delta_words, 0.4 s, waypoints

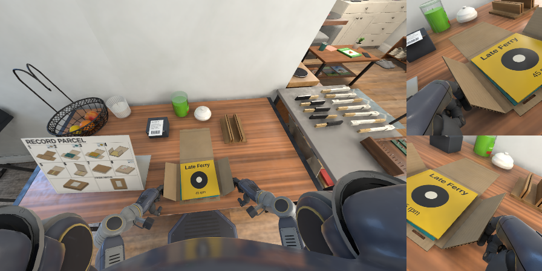R 153 680 138, -33 94 -8, -28 -2 96, 27, tips 17 18 107, 16 76 108, 6 43 74, -10 40 66, -22 39 59. L -183 680 105, 33 94 -2, -8 1 -100, 27, tips 17 -18 106, 16 -76 108, 6 -43 74, -10 -40 66, -22 -39 60. Base. Camera 711, 0 82 57, 100 0 0

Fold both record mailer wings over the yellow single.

R left 46 up 16 near 5 tipaway 0 close 1t500500500i500500500m500500500r500500501l500500500 L right 46 up 16 away 5 tipaway 0 open 1t501500500i499499499m500500500r500500499l500500500 B500500500
